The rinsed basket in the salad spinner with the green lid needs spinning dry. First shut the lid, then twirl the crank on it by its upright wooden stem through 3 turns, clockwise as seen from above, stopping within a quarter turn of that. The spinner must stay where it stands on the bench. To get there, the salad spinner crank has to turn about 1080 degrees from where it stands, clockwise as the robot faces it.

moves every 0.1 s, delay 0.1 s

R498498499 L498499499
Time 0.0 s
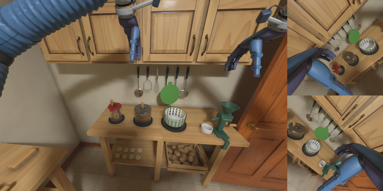C525 R597517349500600500509500600116t515473639i523611642m506611642r489611637e680527261 L488506360500600500492500400116t515527639i523389642m506389642r489389637e371498330

R496503503502499500500
R493510511504498500500
R489518520507498500500
R486524528510497500500
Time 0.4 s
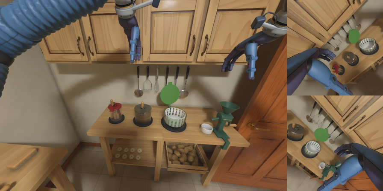C525 R595521354500600506507494600116t515473639i523611642m506611642r489612637e680529262 L488506360500600500492500400116t515527639i523389642m506389642r489389637e371498330

R484528532512496501500
R483530532513496501500 L499498498
R483530532513496501500
R483530533513496501500e500514507
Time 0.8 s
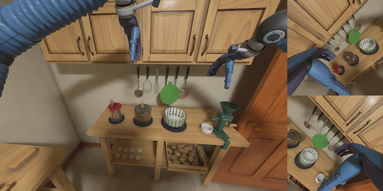C525 R588536371498597525501475597116t515473639i523611642m506611642r489612637e681535265 L488506359500600500492500400116t515527639i523389642m506389642r489389637e371498330

R482529534513496501500e499512509
R482528535513495501500 L498499499
R482528536513495501500
R483528537513496501500
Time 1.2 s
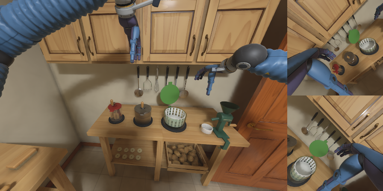C525 R581549388495591541495458591116t515473639i523611642m506611642r489612637e680541270 L488506360500600500492500400116t515527639i523389642m506389642r489389637e371498330

R483526538513496501500
R484524539514496501500
R484523539514496501500
R484521541513496500500e490517524
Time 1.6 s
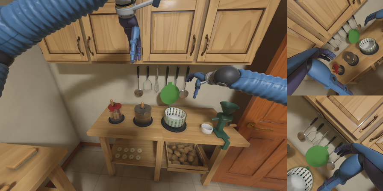C525 R575558403491583555490444582116t515473639i523611642m506611642r489612637e677549278 L488506359500600500492500400116t515527639i523389642m506389642r489389637e371498330

R485518543512496500500
R485515544512496501500
R485510545510497501500
R485506545
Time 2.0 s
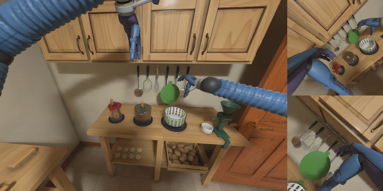C526 R569564423487573567486432572116t515473639i523611642m506611642r489612637e671555290 L488505359500600500492500400116t515527639i523389642m506389642r489389637e371497329

R487501540
R489498532502500500500
R493497519
R497497507
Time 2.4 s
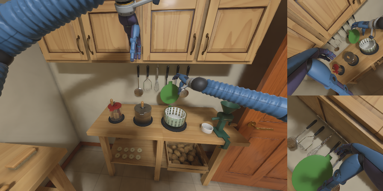C526 R565565437487572568486431571116t515473639i523611642m506611642r489612637e665556300 L488505359500600500492500400116t515527639i523389642m506389642r489389637e371497329

hold
R499498498500500500500
hold
hold
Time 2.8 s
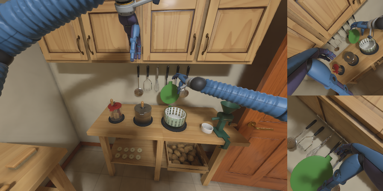C526 R565564437487572568486431571116t515473639i523611642m506611642r489612637e664556300 L488505359500600500492500400116t515527639i523389642m506389642r489389637e371497329

R497501506
R495504517
R493507528
R491507535
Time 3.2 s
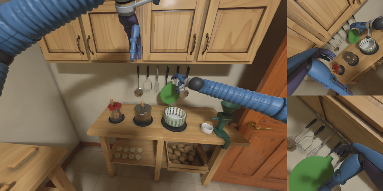C526 R563567447487572568486431571116t515473639i523611642m506611642r489612637e661558305 L489505359500600500492500400116t515527639i523389642m506389642r489389637e371497329

R491509535
R493512530
R495516521
R496521511
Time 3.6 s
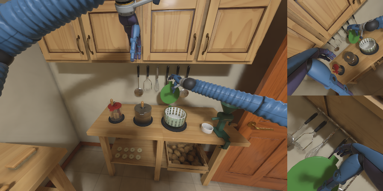C526 R561573458487572568486431571116t515473639i523611642m506611642r489612637e653561313 L489505359500600500492500400116t515527639i523389642m506389642r489389637e372497329

R499521500
R502518489
R504510481e509507490
R504503476i499494502
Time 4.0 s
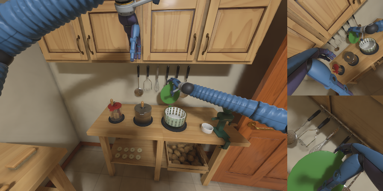C526 R561580455487572569486430570116t515473639i525618640m506612642r489617636e655566311 L488505359500600500492500400116t515527639i523389642m506389642r489389637e371497329

R505499472498501500500i498491503r501494502
R506498470497501500500i497492502r501493502
R507498466496500500500r501492502
R508500461496500500500i497495501m500498500r501491502
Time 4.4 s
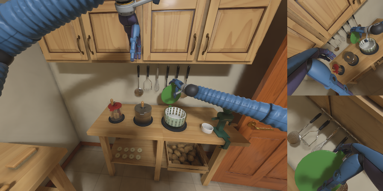C526 R564579441487574566485432572116t515473639i525610642m506612642r489615636e662564304 L489505359500600500492500400116t515527639i523389642m506389642r489389637e372497329

R509502456494500500500i497497501r501491502
R511505452493501499500i496498501
R511510450492501499500r501493502e519492471
R510514450491501499500i496500500m500501500e518492472
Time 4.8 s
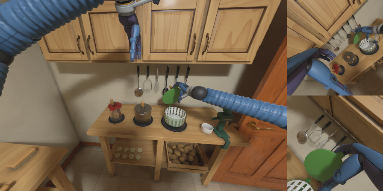C526 R567582423489579561484438577116t515473639i524608643m506611642r489611637e670562292 L489505359500600500492500400116t515527639i523389642m506389642r489389637e371498329

R510518453490501499500i496500500e515494474
R510526454490500499500i497501499e515502473
R508524458491500499500i500501499r500499500e512499476
R506534459490500499500
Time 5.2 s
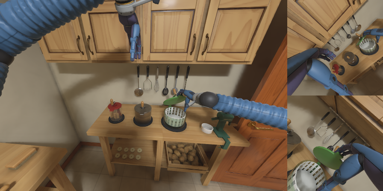C526 R571592404491586550484449584116t515473639i520610642m506611642r490608638e676560280 L489505359500600500492500400116t515527639i523389642m506389642r489388637e371497330

R504535465492500499500i501500500r500501500
R504540470493500499500i502500500
R503541476494500499500i502499501r500501500
R502537483496500499500m500499500r500502499
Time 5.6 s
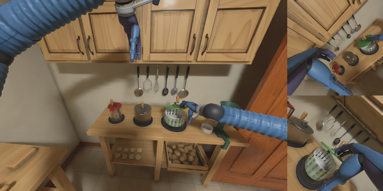C525 R574610391492591542483458589116t515473639i522612642m506612642r490609638e680565273 L488505359500600500492500400116t515527639i523389642m506389642r489388637e371498330

R501530489
R500522493i501498500e500505499
R499515495e499504501
R499510497r500501500
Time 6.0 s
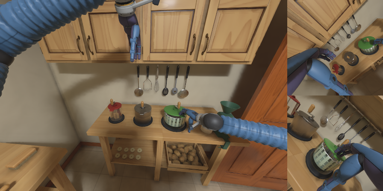C526 R574620388492591540483459590116t515473639i523611642m506611642r490611637e680568271 L488505359500600500492500400116t515527639i523389642m506389642r489388637e371498330

R499507498
R499503498
R499502498i500499501
R499503499
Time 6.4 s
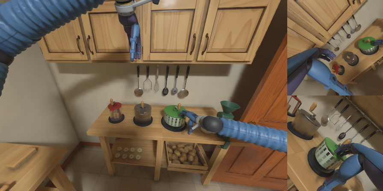C526 R574623387492591540483459590116t515473639i523611642m506611642r490612637e680569271 L488505359500600500492500400116t515527639i523389642m506389642r489388637e371497329

R499503499i500499501
R499503499
R499502499
R499502499
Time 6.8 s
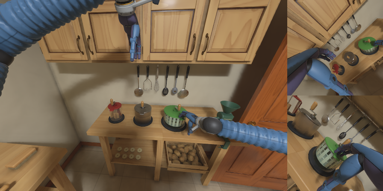C526 R574625387492591540483459590116t515473639i523610643m506611642r490612637e680570271 L488505359500600500492500400116t515527639i523389642m506389642r489388637e371497330

R499503499
R499503499i500500499
R499503499
R499504499m500499501
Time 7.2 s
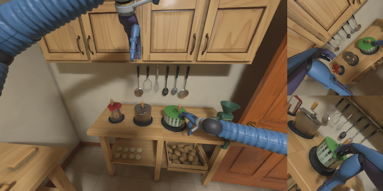C525 R574626387492591541483458589116t515473639i523612642m506612641r490612637e680571271 L488505359500600500492500400116t515527639i523389642m506389642r489388637e371498330

R499504500
Rm500497502
Ri500498501
Ri500497501m500496502
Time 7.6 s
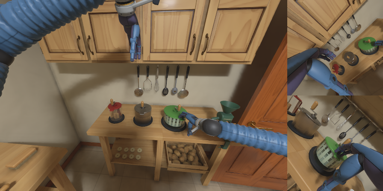C525 R574626388492590542483457589116t515473639i523612642m506614641r490612637e680571271 L488505360500600500492500400116t515527639i523389642m506389642r489388637e371498330

Rm500495502
R499492500495500499500
R499474500492500498500m500494502
R500457501490500498500
R501447502489500498500i500501500m500501499e497469511
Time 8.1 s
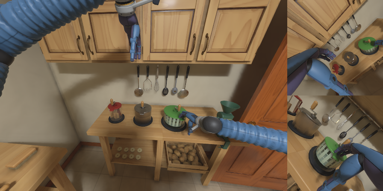C526 R574620387493593536482464591116t515473639i523609642m506609643r490612637e680565272 L488505360500600500492500400116t515527639i523389642m506389642r489388637e371497329

R503444506487500497500e494466516 Le501501502
R506445511485500497500m500503499e491467520 Le502501502
R510452517483500497500
R514461523482500496500
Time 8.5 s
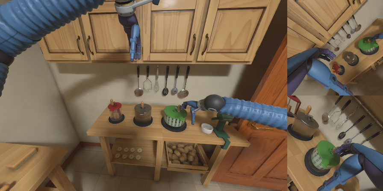C525 R578597391497599513481486597116t515473639i523610642m506611642r490612637e677552280 L488505359500600500492500400116t515527639i523389642m506389642r489388637e371498330

R517471525483500496500
R517480525485500497500
R512488518490500498500
R504494508
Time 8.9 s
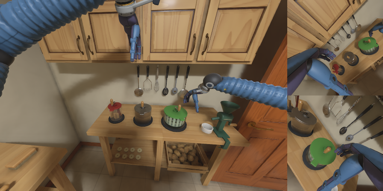C526 R585588399501600493481507598116t515473639i523610642m506611642r490612637e671546289 L489505359500600500492500400116t515527639i523389642m506389642r489388637e371497329

hold
R499497498
hold
hold
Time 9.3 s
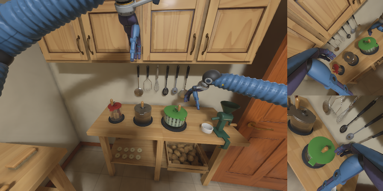C526 R586587400502600491481509598116t515473639i523610642m506611642r490612637e671545290 L488505359500600500492500400116t515527639i523389642m506389642r489388637e371497329

hold
R498498499
hold
hold
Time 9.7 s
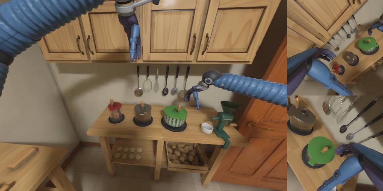C526 R585587400502600492481509598116t515473639i523610642m506611642r490612637e671545290 L488505359500600500492500400116t515527639i523389642m506389642r489388637e371498329

hold
Rt508505502i500504499m500501500
Rt539529504i501518493m500512500r499505500
Rt567567490i502529487m499532495r497520496
Rt560599465i503539475m499540489r495536486
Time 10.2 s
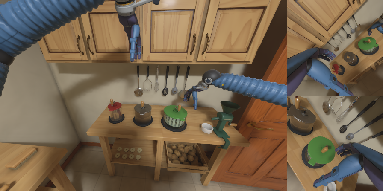C526 R585587400502600492481509598100t575521636i525636632m505636640r488627635e670545290 L488505359500600500492500400116t515527639i523389642m506389642r489388637e371498329

Rt514608447i502524484m498539482r494534484
Rt480577457i501512490m499527482r495523485
Ri501508492m499512490r497511490
Rt484511496i501504495m500500499r499507492
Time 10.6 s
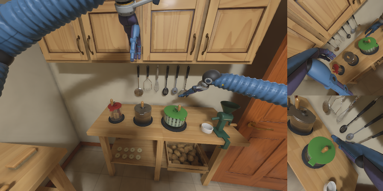C526 R585587400502600492481509598032t569616585i527658614m504669621r482658616e671545290 L488505359500600500492500400116t515527639i523389642m506389642r489388637e371498329

Rt493497508i502492508m500459524r500489509
Rt489487516i503480518m501391514r504432527
Rt481480518i502465524m501371458r508378495
Rt474480513m501417423r508393438
